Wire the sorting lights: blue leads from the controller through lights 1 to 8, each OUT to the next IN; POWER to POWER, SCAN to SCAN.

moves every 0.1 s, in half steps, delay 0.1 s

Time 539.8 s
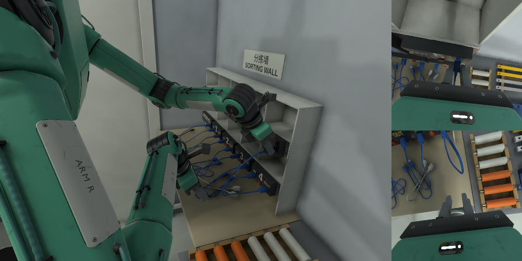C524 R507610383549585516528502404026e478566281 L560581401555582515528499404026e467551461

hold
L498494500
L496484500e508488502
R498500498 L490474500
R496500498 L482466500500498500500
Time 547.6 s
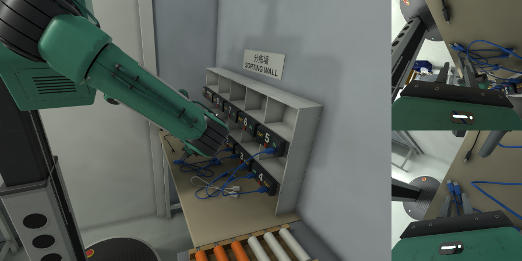C524 R487636480454581537563500578026e506553374 L482617495497580440600500496038e390571536

hold
R500502502500496500500
R502506508500490500500
R506514516500484500500
R508520520500480500500
R506522516500484500500
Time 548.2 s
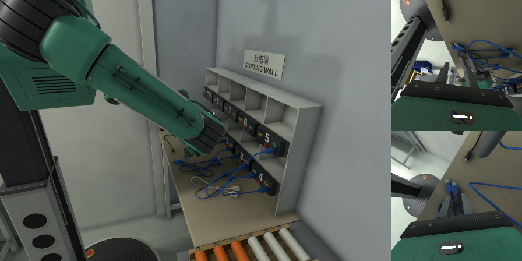C524 R488639483450581532554500584026e503555382 L482617495497580440600500496038e390571536

R502522508500492500500
R500522500
R500520496
R500512496
hold
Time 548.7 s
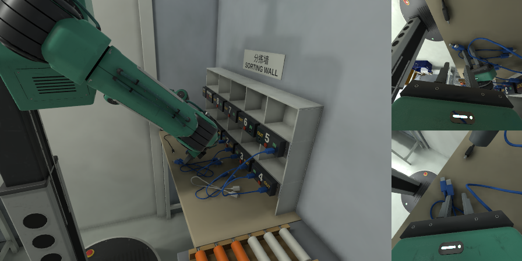C524 R489644485449581530551500586026e499556386 L481617495497580440600500496038e390571536

R498508496500500498474
hold
hold
R502508498500500498500
R504508502
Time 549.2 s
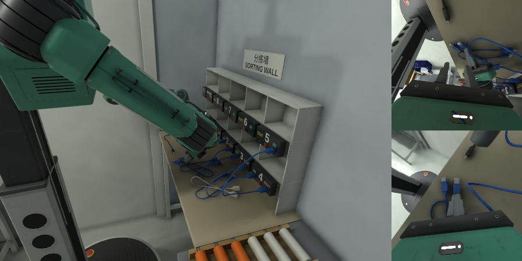C524 R488644484449581530551500586000e499557387 L481617495497580440600500496038e390571536

R506506508
R508506508500500498526
hold
R502506502
hold
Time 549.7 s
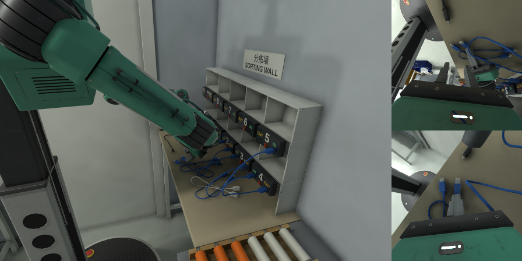C524 R489644486448580529550501586000e499556389 L482617495497580440600500496038e390571536

hold
hold
hold
hold
R494500496e504494502
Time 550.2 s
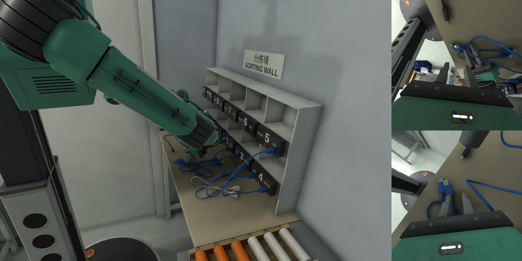C524 R490644486449581529550500586026e499556389 L482617495497580440600500496038e390571536

R492488496e510490498
R492478498
R494474500
R496478500
R496486500
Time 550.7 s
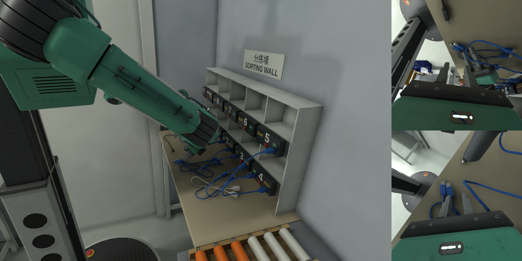C524 R488640487449581529550500586026e501554387 L482617495497580440600500496038e390571536

R498492498
hold
R500496498
hold
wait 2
R498500494500496500491 L496498504498498500500
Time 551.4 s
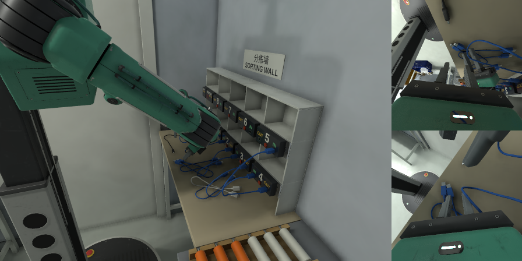C524 R488639487449581529550500586026e502553387 L482617495497580440600500496038e390571536

R496500490500492500500 L492496514496496500500
R494502484502486500500 L487496528496494500500
R494504480502482498500 L483496538494492500500
R492510482500486498500 L481496544492492500500
R492516490500492500500 L481496544492492500500
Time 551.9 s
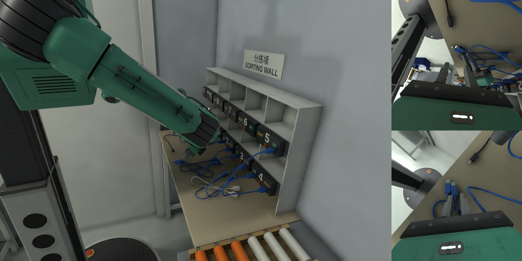C524 R487640483447581524540499592017e501554387 L478616504501577436600500501038e385569539

R492520496 L485496534494494500500
R494518498 L488496520496496500500
R494510498 L494498508
R496502498
hold
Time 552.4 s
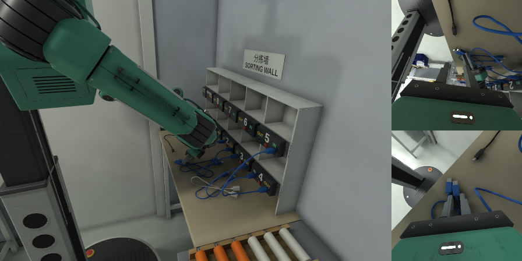C524 R486644483446581523539500592017e499556389 L476616509503575434600500504038e382567541

R500498498500500500483
hold
hold
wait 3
R498498498500504500500
R496496502500510500500
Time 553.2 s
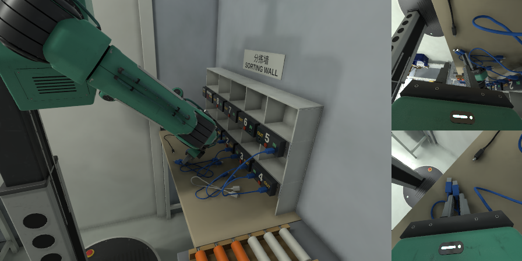C524 R486644484446581523539500592015e499556389 L476616509503575434600500504038e382567541

R494496506502518500500
R492494508502528500500e508500480
R490498508500534500500e507502476
R488498510500536500500
R486500510500536500500
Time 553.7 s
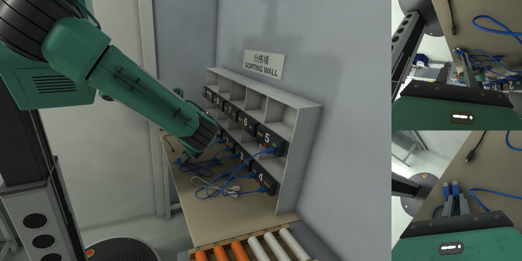C524 R484644486452581535559500581015e500557383 L476616509503575434600500504038e382567541

R490498510500532500500
R492500506500524500500
R494500502500514500510
R496500500500508500507
hold
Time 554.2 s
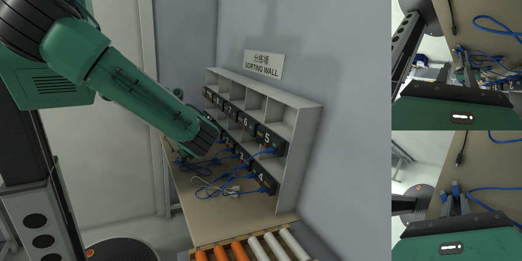C524 R483644488461581544575500566025e501558380 L476616509503575434600500504038e382567541

hold
hold
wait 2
R494498502500496500500
R490498506500494500500
R484500512500492500500
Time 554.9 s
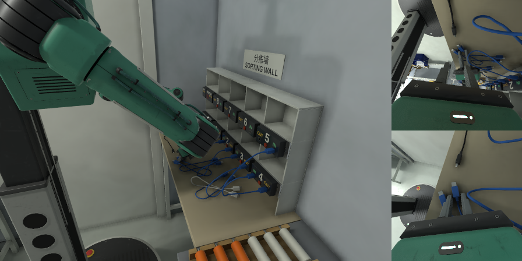C524 R482644489460581543574500567022e500558381 L476616509503575434600500504038e382567541

R484502514500490498500
R484502514
R486506510
R492506504
R492506504502500502479
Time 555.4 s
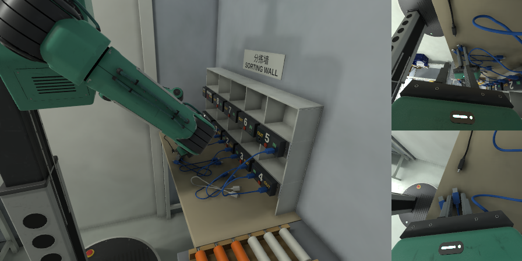C524 R480644492460582541571500570022e498558385 L476616509503575434600500504038e382567540

hold
hold
R492506500
hold
hold
R492492498502502502500e504496500 L498498498498498500500
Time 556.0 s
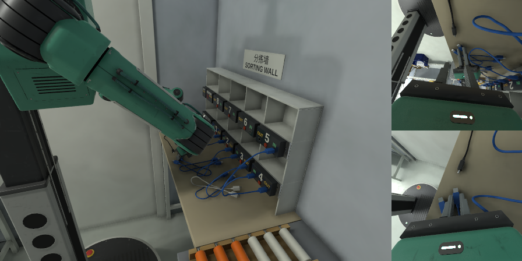C524 R479644492459581542571500570015e498558385 L476616509503575434600500504038e382567541

R492478496502504504500 L496500496496494500500
R496458496504508504500 L496502494494492498500
R496448492506510504500 L496502492492492498500
R496444492508510506500 L494502492492492500500
R498442494508510506500 L494502492492492500500
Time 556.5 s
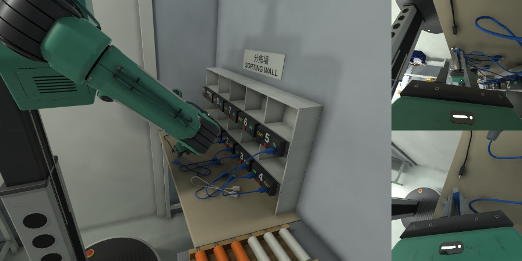C524 R478636492459578547575500566015e503555379 L476617509507571430600500510038e379568539

R498434494508512508500e525480467 L494502494490490498500
R498422496510516508500 L494504494488488498500
R500404496512520510500 L496504494490490498500
R500388496514524510500 L496502492492492498500
R504382496516524510500 L496502494494494498500
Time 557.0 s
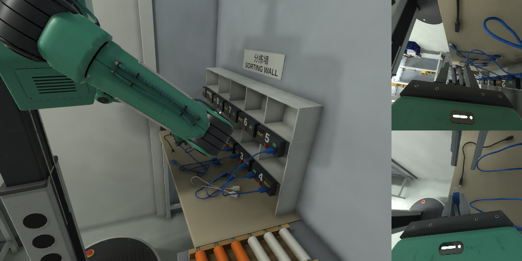C524 R478616491462571559584500554015e510549367 L475618508514565425598500518038e375570536

R504380496516524510500 L496502494496494498500
R504380496516524510500e515480458 L498502494496494498500
R502382498516524508500e509488462 L498500494494494498500
R502382498518524506500e499500464 L498500494494494498500
R502382498518524506500 L498500494494494498500
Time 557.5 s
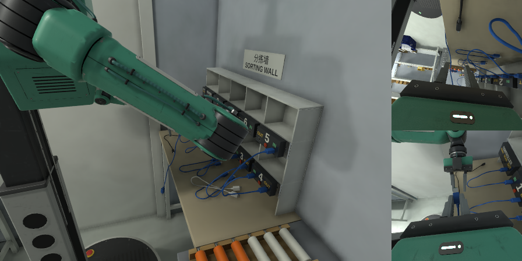C524 R480585490472558576594500534015e513546356 L474619507519560422597500524038e373571534

R504380496518526506500 L498502492496494498500
R504380496518526506500 L498502490496496500500
R504382498518524504500 L500502488496496500500
R504382498516522502500 L502502484
R502384498512514502500 L505504476
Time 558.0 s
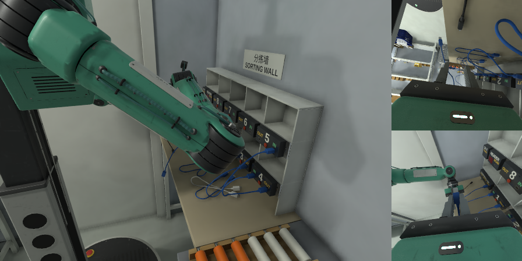C524 R481553490488544589599501512015e509550353 L474620505523557421596501528038e371572532

R498392498506506500500 L507504468
R498416498 L509504464
R498446498 L509504462
R498470498 L509504460
R498484498 L511502458
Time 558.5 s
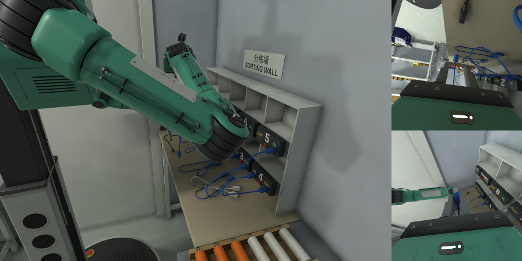C524 R481532490493541591600501508015e514544358 L477621497523557421596501528038e373575529

L511502456
L511502458
R498498496 L511502456
L511502458
L509502464
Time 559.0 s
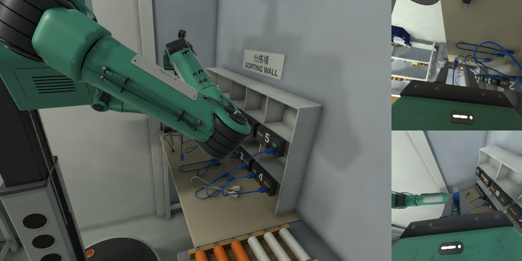C524 R481531490492541591600501508015e514544358 L480622486523557421596501528038e375578524

L507500472
L504500484
L500500490
hold
hold
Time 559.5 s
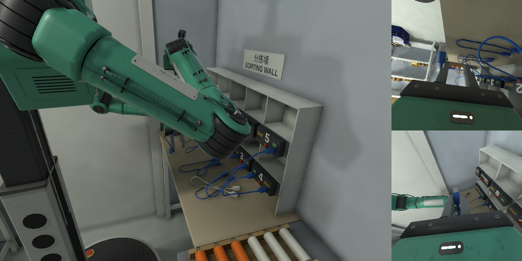C524 R481531490492541591600501508015e514544358 L481623481523557421596501528038e376579522

hold
hold
hold
hold
hold
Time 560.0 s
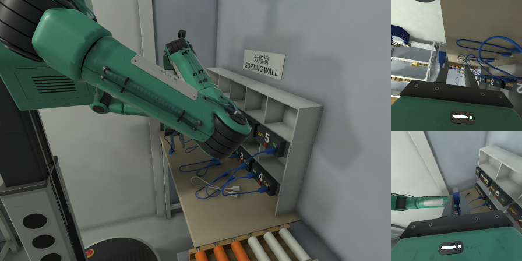C524 R481531490493541591600501508015e514544358 L481623481523557421596501528038e376579522

hold
hold
hold
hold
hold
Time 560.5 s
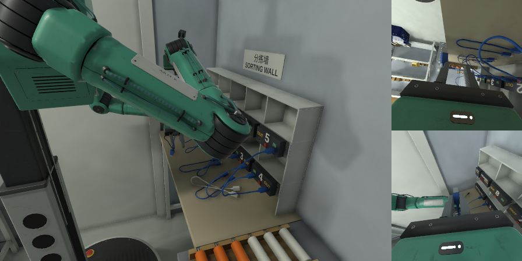C524 R481531490493541591600501508015e514544358 L481623481523557421596501528038e376579522

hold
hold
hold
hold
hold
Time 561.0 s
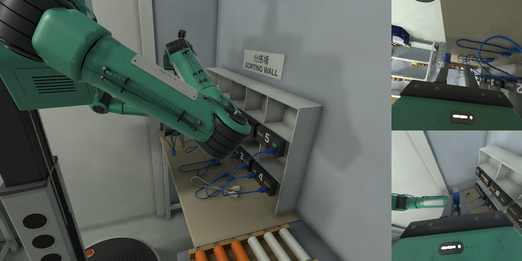C524 R481531490493541591600501508015e514544358 L481623481523557421596501528038e376579522

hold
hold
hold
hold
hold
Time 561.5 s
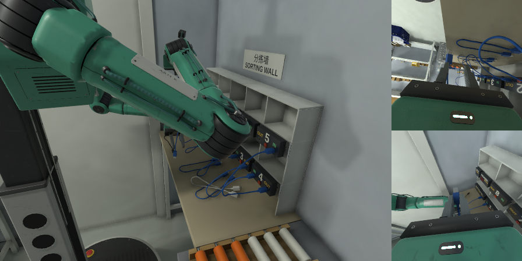C524 R481531490493541591600501508015e514544358 L481623481523557421596501528038e376579522

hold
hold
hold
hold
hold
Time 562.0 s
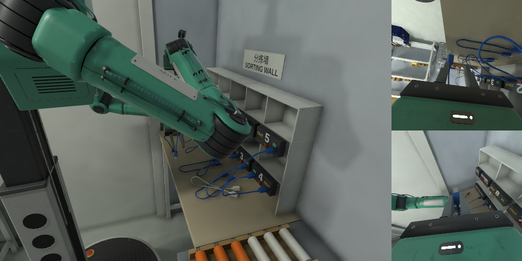C524 R481531490493541591600501508015e514544358 L481623481523557421596501528038e376579522

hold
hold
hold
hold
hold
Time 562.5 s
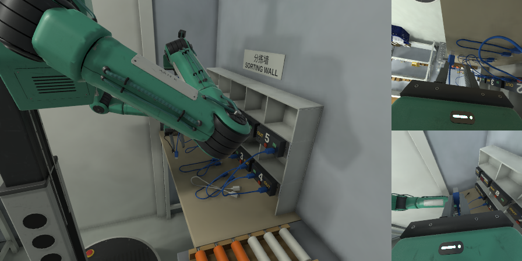C524 R481531490493541591600501508015e514544358 L481623481523557421596501528038e376579522

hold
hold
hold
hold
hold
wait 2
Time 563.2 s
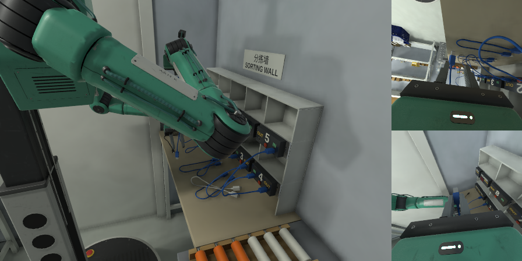C524 R481531490493541591600501508015e514544358 L481623481523557421596501528038e376579522

L498498498500502500500
L498500496500508500500
L498502492500516500500
L496504490500522502500
L496504490500528504500
L494504488500532504500
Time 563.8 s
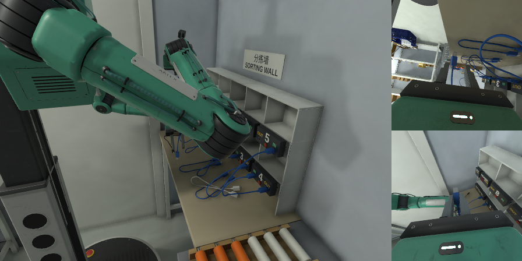C524 R481531490493541591600501508015e514544358 L481624479512557419599502516038e383579524

L494502490498530504500
L492504488500526504500
L494508482500518502500
L495510474
L495510472500502500500
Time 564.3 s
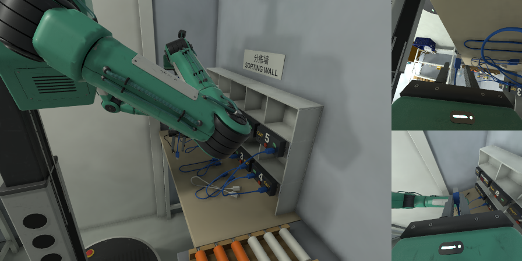C524 R481531490493541591600501508015e514544358 L479626476492556418600504494038e392579524

L497508476
L498506486
L498502494
hold
L498498498500500500462
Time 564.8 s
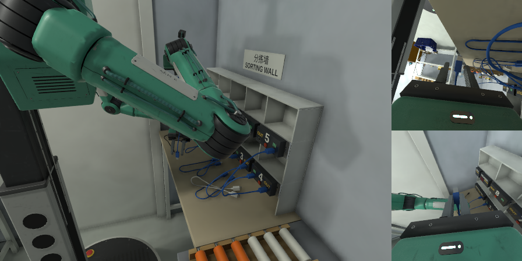C524 R481531490492541591600501508015e514544358 L479627472492556418600504494038e392579522

hold
hold
hold
hold
hold
R506506490498504500500 L504490500504504500500
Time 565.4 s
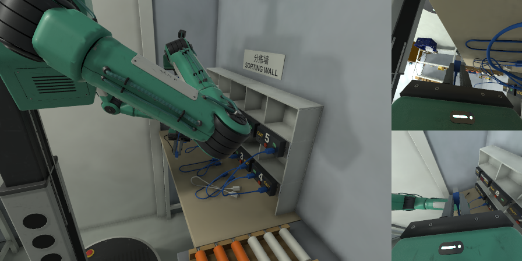C524 R481531490492541591600501508015e514544358 L479627472492556418600504494015e392579522

R514516478496510500500 L510480500510508498500
R525532459494518500500 L518462502516514496500
R537546443490524500500 L526448501520520496500
R547556433488530500500 L532440499526524495500
R549558431488532502500 L534440497528524493500
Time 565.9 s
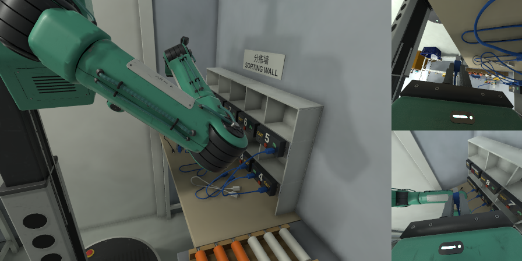C524 R489541479508547588600501491015e510549348 L485618473483568429598503480015e402576526

R551554431488534502500e479516442 L534444497528524491500
R551546435486534502500e483510450 L532454497528524489500
R551538437486534504500e485506458 L534464493528526489500
R551532441488532504500 L534474491528524487500
R551526443488532504500 L532482489528522485500
